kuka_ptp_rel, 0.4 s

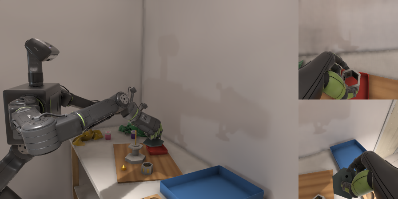R joints 90 65 -79 112 -115 61 -91, 550 -237 247, 23 51 -83, 90 -43 -1, 10, tips 14 30 124, 15 66 125, 6 45 62, -10 43 56, -22 42 50. L joints 60 35 -60 93 30 -72 98, 633 146 108, 30 -43 -85, -81 -58 1, 29, tips 15 -17 124, 15 -76 125, 6 -45 63, -10 -43 56, -22 -41 51. Torso joints 385. Base. Camera 394 -1138 569, 15 97 -18, 99 -14 3

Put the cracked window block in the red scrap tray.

R: GRIP(0.0)
L: PTP_REL {A1 -1.13, A2 -0.33, A3 -0.22, A4 -1.42, A5 -0.98, A6 1.78, A7 -0.05}
L: GRIP(13.2)
